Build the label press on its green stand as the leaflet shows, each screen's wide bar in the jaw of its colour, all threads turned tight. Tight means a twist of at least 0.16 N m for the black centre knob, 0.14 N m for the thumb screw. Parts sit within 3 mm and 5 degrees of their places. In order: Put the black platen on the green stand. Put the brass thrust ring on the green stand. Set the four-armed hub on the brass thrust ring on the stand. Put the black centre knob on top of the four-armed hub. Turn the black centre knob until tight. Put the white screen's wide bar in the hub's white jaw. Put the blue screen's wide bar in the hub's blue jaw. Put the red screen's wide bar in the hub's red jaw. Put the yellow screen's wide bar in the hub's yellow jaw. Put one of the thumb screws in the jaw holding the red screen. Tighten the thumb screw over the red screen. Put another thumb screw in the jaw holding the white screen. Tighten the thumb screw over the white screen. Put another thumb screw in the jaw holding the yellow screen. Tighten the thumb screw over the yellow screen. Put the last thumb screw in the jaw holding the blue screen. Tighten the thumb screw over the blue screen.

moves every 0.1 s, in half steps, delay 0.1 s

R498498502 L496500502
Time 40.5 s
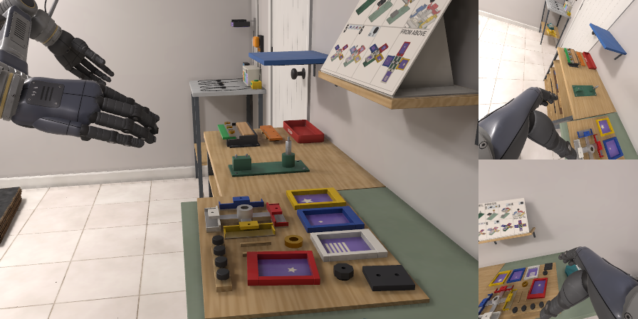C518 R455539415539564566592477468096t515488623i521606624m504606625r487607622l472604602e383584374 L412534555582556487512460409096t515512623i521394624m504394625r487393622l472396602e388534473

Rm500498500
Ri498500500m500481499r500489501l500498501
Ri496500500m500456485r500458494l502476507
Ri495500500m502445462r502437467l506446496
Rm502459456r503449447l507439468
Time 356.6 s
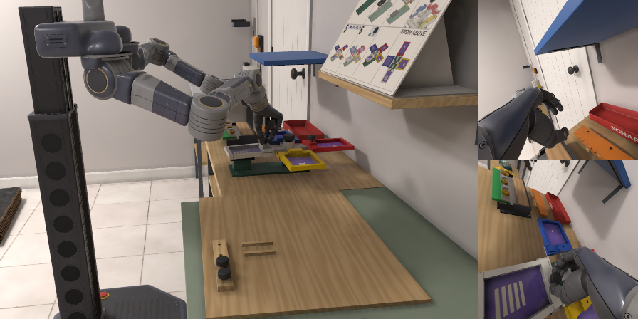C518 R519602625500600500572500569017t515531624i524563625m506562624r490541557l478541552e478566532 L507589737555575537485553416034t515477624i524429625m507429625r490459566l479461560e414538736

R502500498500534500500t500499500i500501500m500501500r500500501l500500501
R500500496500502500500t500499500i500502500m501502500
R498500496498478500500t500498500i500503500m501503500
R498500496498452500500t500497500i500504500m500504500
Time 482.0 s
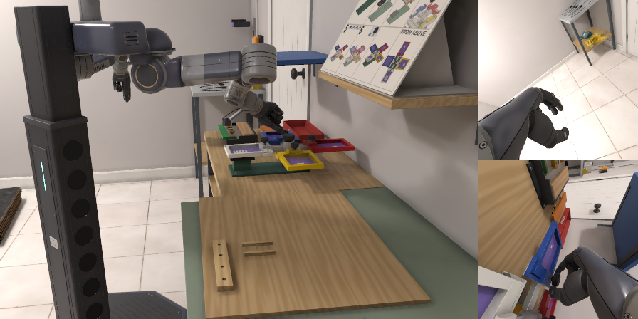C518 R535602649574566489512503599017t513524625i515568625m506545563r490543556l478542551e511533559 L372590767500600499523500403034t515478624i524429625m506429625r490459566l479461560e315564702

Rt501498500m500500506r500498506l501498506
Rm500500506l501499503
Rm500500505l500500502
R500498498m500499504r500500502l500500502
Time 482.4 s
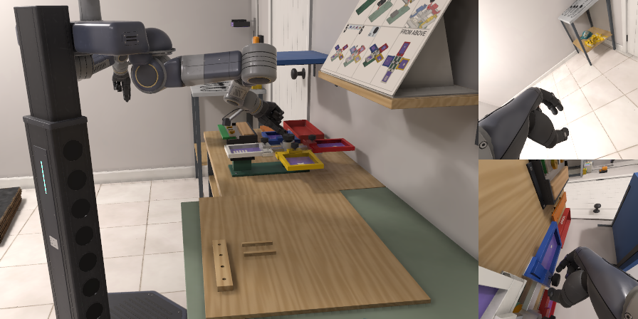C518 R535602649574566489512503599021t514522625i515572625m506544571r490540562l479539556e511533559 L372590767500600499523500403034t515478624i524429625m506429625r490459566l479461560e315564702

Rm500500502r500500502l500499502
R500492498r500500502l501499503
R500486498r500500502
R498480498
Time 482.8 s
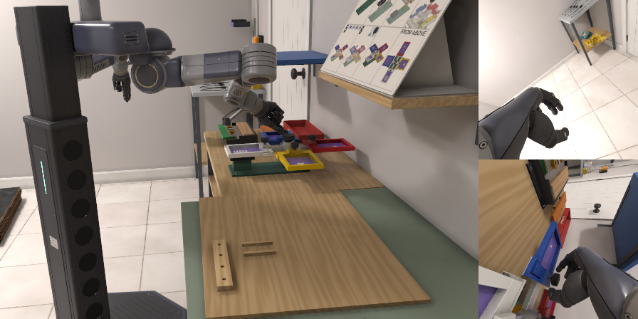C518 R535600649574566489512503599021t514522625i515572625m507544574r490540565l479539559e511532559 L372590767500600499523500403034t515478624i524429625m506429625r490459566l479461560e315564702

R498474498
R500470498e496472500
R500472498e496472500
R500480498e496480502
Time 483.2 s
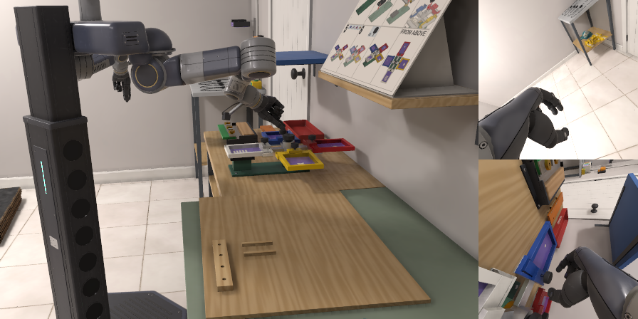C518 R535595649574566489512503599021t514522625i515572625m507544574r490540566l479539560e510527558 L372590767500600499523500403034t515478624i524429625m506429625r490459566l479461560e315564702

R500486498
hold
hold
hold
